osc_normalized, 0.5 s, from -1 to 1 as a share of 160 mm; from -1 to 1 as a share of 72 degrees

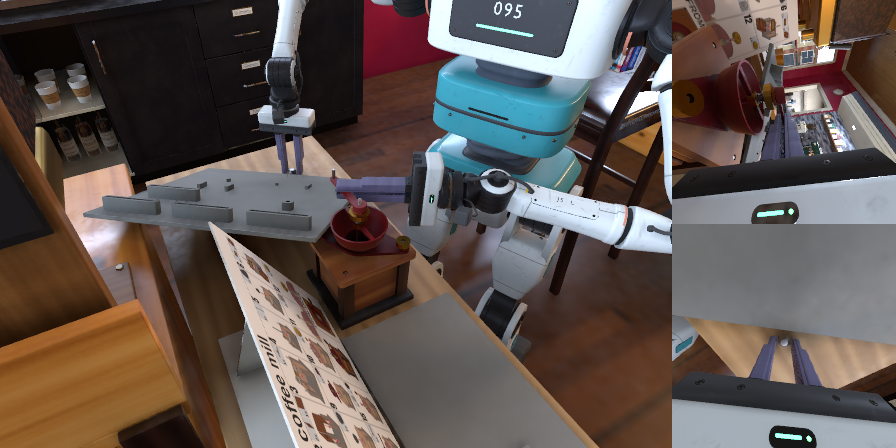R 261 -435 794, 0 0 -100, 43 -90 0, 29. L 442 -120 980, 57 -82 -1, 0 -1 100, 4. Base. Camera 932 274 1455, -57 -48 -66, -63 78 -3

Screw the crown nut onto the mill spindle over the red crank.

[0.039, 0.021, 0.000, 0.000, 0.000, 0.000, 1.00, 0.000, 0.000, 0.000, 0.000, 0.000, 0.000, 0.93, 0.000, 0.000, 0.000]
